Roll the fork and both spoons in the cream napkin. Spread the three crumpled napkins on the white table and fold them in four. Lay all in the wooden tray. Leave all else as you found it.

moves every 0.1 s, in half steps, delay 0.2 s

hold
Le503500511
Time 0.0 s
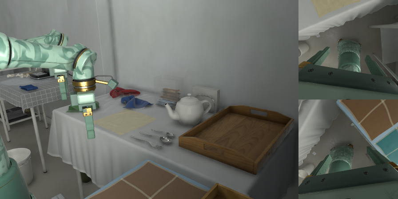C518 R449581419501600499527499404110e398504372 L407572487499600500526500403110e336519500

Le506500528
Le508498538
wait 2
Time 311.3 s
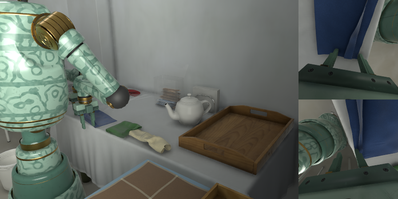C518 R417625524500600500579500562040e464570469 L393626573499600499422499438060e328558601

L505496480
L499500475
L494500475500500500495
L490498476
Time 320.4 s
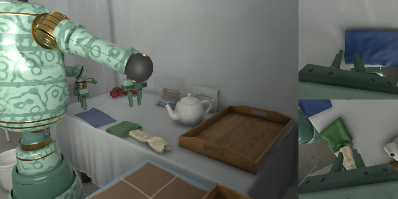C518 R479594509500600500585500552030e488537438 L397620576498600502550503414033e330560600

L502504504500488500500
R501498499 L500502503500492500500
L499500501500494500500
L500500500
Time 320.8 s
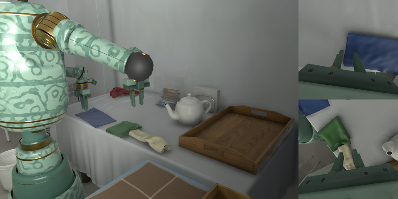C518 R481593509500600500585500552030e488536437 L398621577498600502560503420030e331561599

hold
hold
hold
L500504500
L500510500501500501500
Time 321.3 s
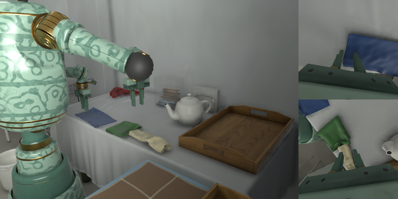C518 R481593509500600500585500552030e488536437 L398621577497600502563503422030e331561599

L499514499
L499516499
L500516500
L500512500
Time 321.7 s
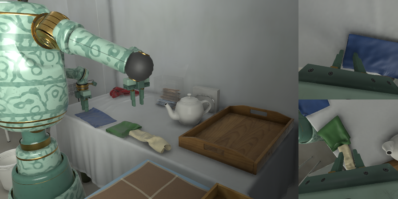C518 R481593509500600500585500552030e488536437 L398624577497600502563504422030e331561599

L500506500
hold
L500502497
L503502494
L505504491
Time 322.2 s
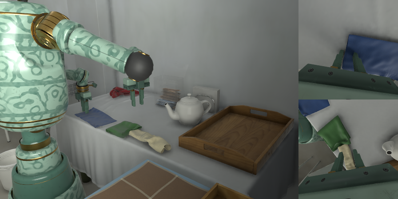C518 R481593509500600500585500552030e488536437 L398626577497600502562504422030e331562598

L507502490
L507502490
L505504491
hold
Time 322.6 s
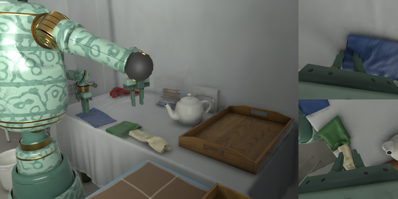C518 R481593509500600500585500552030e488536437 L399626576497600502563504422030e332563597

hold
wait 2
L500496500499500499503
L500488497497500497510
L504488493498500496500
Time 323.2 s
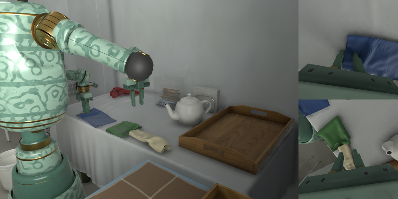C518 R481593509500600500585500552030e488536437 L400626575497600502562504422030e333563597

L511494486498500496506
L514498483
L512500484
L508504491
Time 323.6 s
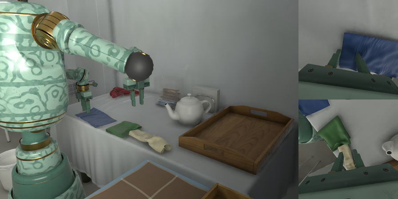C518 R481593509500600500585500552030e488536437 L401624574500600501562501422046e333563597

L503508497
L499510499
L499510499
L500506500
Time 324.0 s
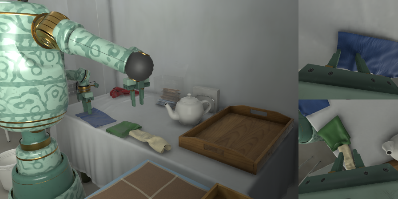C518 R481593509500600500585500552030e488536437 L403625572500600501563501422046e335564596

hold
hold
L500504500499500499495
hold
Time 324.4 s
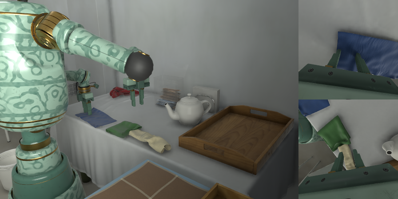C518 R481593509500600500585500552030e488536437 L403626571500600501562501422046e335564595

hold
hold
L499506499500500500496
hold
hold
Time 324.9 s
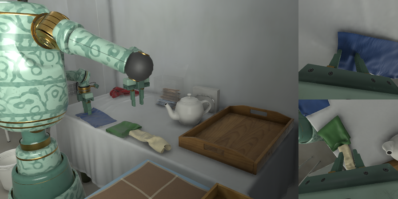C518 R481593509500600500585500552030e488536437 L403626571500600500562500422041e335564596

hold
L499504499499500501495
hold
hold
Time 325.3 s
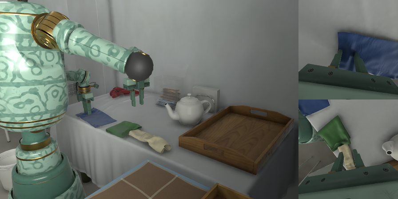C518 R481593509500600500585500552030e488536437 L403626571500600501562501422032e335564595

hold
L499504499499500499495
hold
hold
hold
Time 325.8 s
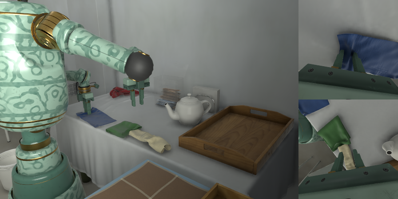C518 R481593509500600500585500552030e488536437 L403626571500600500562500422028e335564596

L499506499500500500495
hold
hold
hold
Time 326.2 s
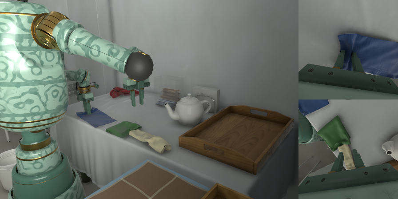C518 R481593509500600500585500552030e488536437 L403626571500600501562501422023e335564595

L499504499499498499495
hold
L499506499500500500500
hold
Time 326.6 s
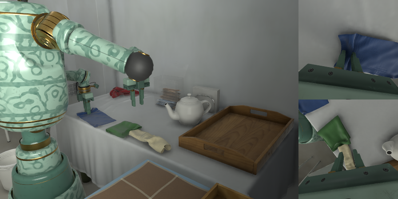C518 R481593509500600500585500552030e488536437 L403626571500600500563500422018e335564596

L499504499499500501495
hold
hold
hold
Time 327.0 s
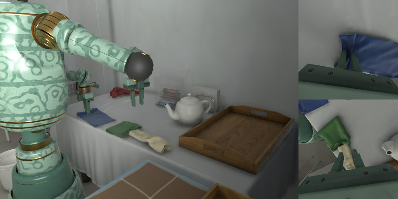C518 R481593509500600500585500552030e488536437 L403626571500600500562501422014e335564595

hold
L499502499
L499500499
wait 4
L499500501500500500497
L499500501500500500509
L500500500500500500497
L500500500500500500497
hold
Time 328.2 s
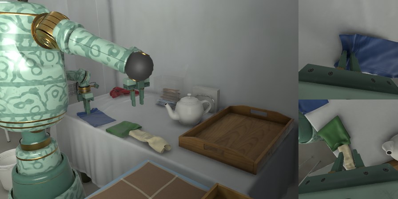C518 R481593509500600500585500552030e488536437 L403626571500600500562500422012e335564596

hold
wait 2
L499498499500500500496
L499494499500500500497
L501490499
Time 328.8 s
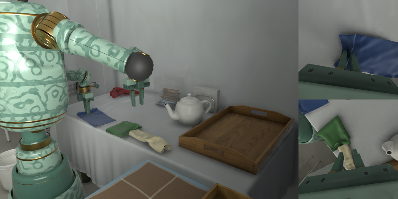C518 R481593509500600500585500552030e488536437 L403626571500600500562500422010e335564596

L501486499500500500497
L504478496500500500497
L504474493
L507470490
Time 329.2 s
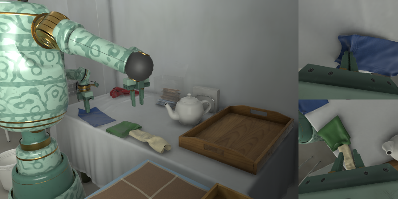C518 R481593509500600500585500552030e488536437 L403623571500600500563500422002e335564596

L507466490
L505470491500500500509
L504480493
L504488496500500500509
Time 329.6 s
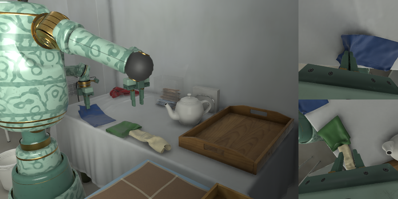C518 R481593509500600500585500552030e488536437 L404617569500600500563500422003e338562598

L501496499e498504496
hold
L499500499
hold
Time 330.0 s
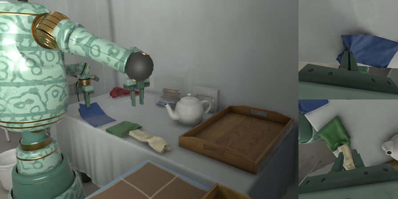C518 R481593509500600500585500552030e488536437 L405615569500600500563500422003e339561598

L504492493
L511486486503500503500
L518480476504500504500
L523480470506500506500
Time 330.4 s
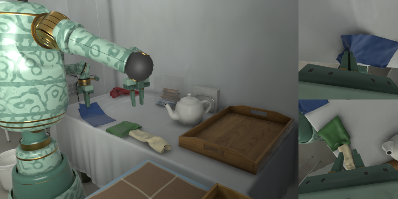C518 R481593509500600500585500552030e488536437 L405614568499600500563501422003e339562598

L528484465507500507500
L530490463506500508500
L530494460504500507500
L532494458506500506500
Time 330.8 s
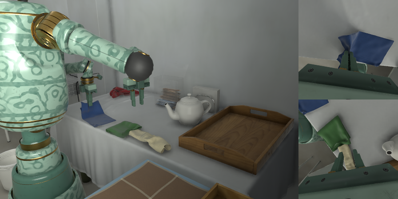C518 R481593509500600500585500552030e488536437 L411610561495600505562507422003e350560596

L528496465506500506500
L521498473504500504500
L511498486
hold
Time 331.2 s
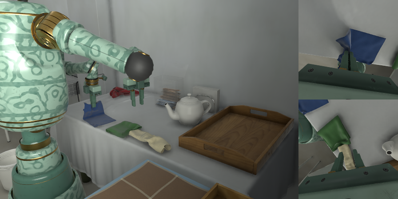C518 R481593509500600500585500552030e488536437 L417609554490599509562514423003e363558592

hold
hold
hold
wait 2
L508504489501500501500e510508484
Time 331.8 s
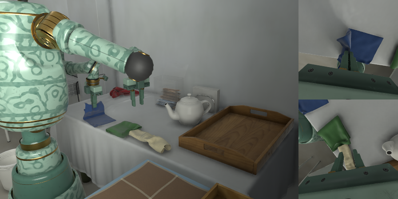C518 R481593509500600500585500552030e488536437 L418609552490599510562514423003e366558591

L519508474
L525514466501500501500
L528518465501500501500
L523522470
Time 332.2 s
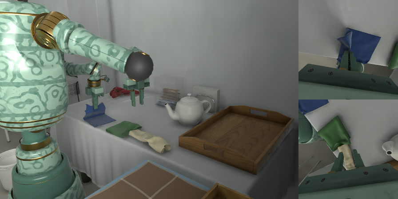C518 R481593509500600500585500552030e488536437 L421611549489599510562515423003e368559587

L518526476
L512530481
L511532486
L510526490
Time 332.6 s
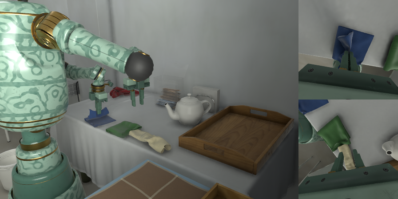C518 R481593509500600500585500552030e488536437 L425616543488599511562516423003e373561580

L505518491
hold
L499502499
L500500500
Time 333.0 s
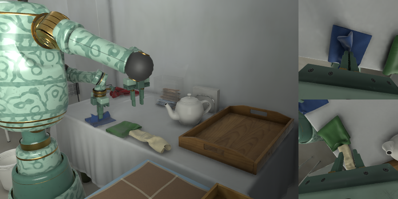C518 R481593509500600500585500552030e488536437 L427621541488599511562516423003e374563576

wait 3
L500500500500500500510
L500498500499500499506
L500498500497500497513
L500496500497500494500
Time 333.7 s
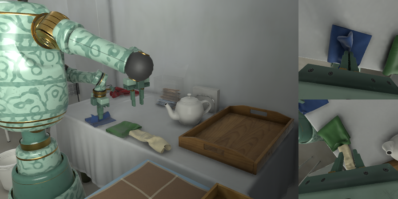C518 R481593509500600500585500552030e488536437 L427621541489599511562515423003e374563575

L499496499496500493531
L499496499493500493500
L499496501491500492540
L497494506491500492533
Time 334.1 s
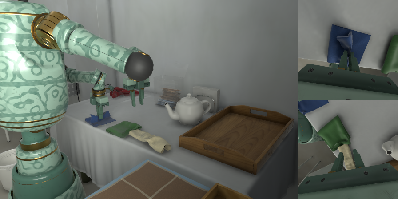C518 R481593509500600500585500552030e488536437 L427621541493599507562511422008e372564577

L494494506494500492522
L496496504494500494500
L497498503496500496500
L499498501497500497500
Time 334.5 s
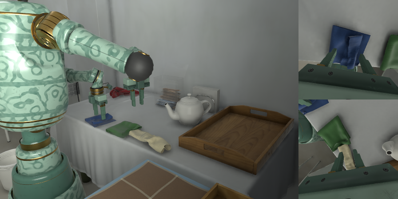C518 R481593509500600500585500552030e488536437 L426620542498600502563503422070e367565580

hold
hold
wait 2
L501502501497500497500
L503506503494500492500
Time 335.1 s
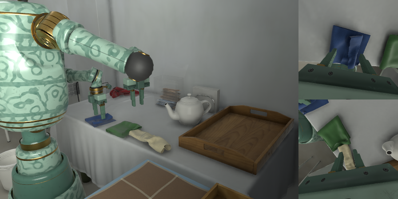C518 R481593509500600500585500552030e488536437 L426620542500600500563500422070e365565581

L507510504490500487500
L510510504487500485500
L509510503487500488500
L507508501488500489497
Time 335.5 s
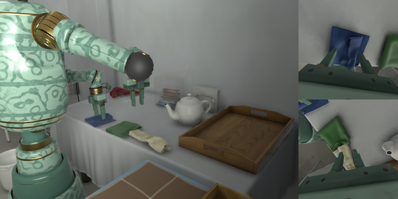C518 R481593509500600500585500552030e488536437 L427621542505600496563494422070e362567582

L507504496493500493500
L507500493497500494500
L510498487498500496500
L511500486497500497496
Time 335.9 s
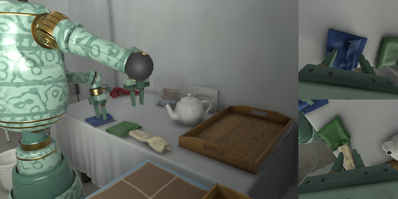C518 R481593509500600500585500552030e488536437 L429623542512598488562483423067e358568583

L514500483
L514498483499500499497
L512496481
L512498481
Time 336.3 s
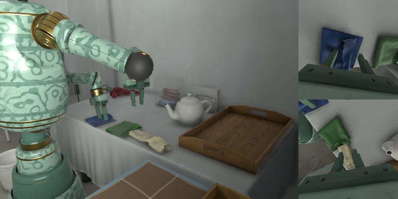C518 R481593509500600500585500552030e488536437 L431623539514598486561480423063e360569581

L515500481
L515500481500500500496
L515498481
L514498480
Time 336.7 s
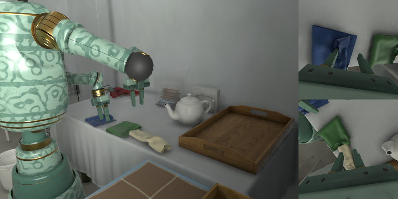C518 R481593509500600500585500552030e488536437 L435623536515598486561480424060e363569578

L514500480
L514500483499500499496
L510500487
L505498491
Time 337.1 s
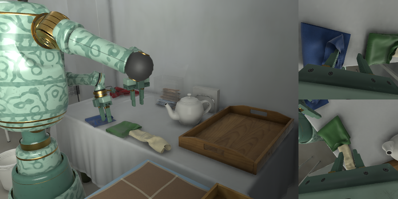C518 R481593509500600500585500552030e488536437 L438623531514598486561480423056e367569574

hold
hold
L500500500
hold
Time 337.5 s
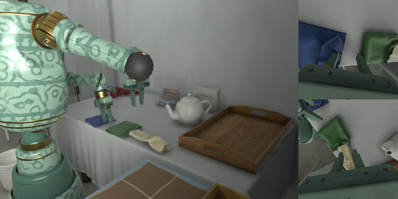C518 R481593509500600500585500552030e488536437 L439622529515598485561479424052e368569573

hold
L500500500500500500496
L503500497
L504500493500500497496
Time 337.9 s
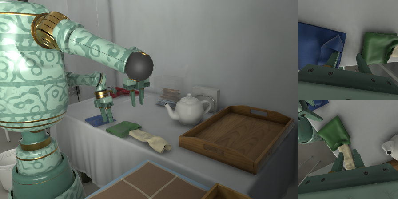C518 R481593509500600500585500552030e488536437 L439623530515598485561479424052e368569573

L508500489498500496500
L510500487497500497496
L510500490497500497500
L507498493
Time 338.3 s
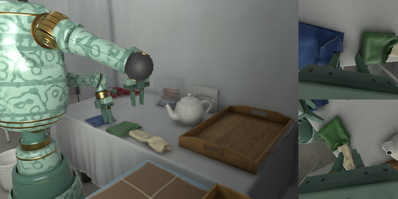C518 R481593509500600500585500552030e488536437 L441623528516597485561478424040e368569572

L504488496501500501500
L501476499504500504505
L500470503506500506500
L500470506507500507511
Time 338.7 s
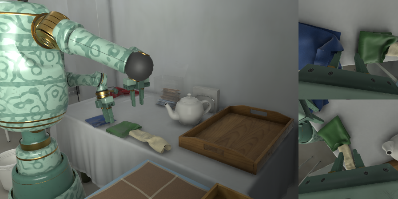C518 R481593509500600500585500552030e488536437 L442621527516597485561478424040e370569571

L496482516506500508500
L491496530506500508518
L485504547506500506500
L480504558506500506506
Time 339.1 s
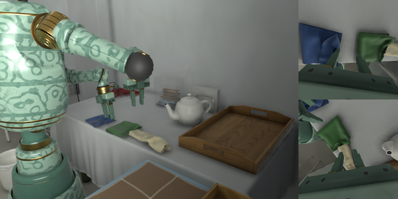C518 R481593509500600500585500552030e488536437 L442617529511599489562484423058e373566571

L476504566504500504500
L477504564504500504506
L483504550
L488502533503500503500
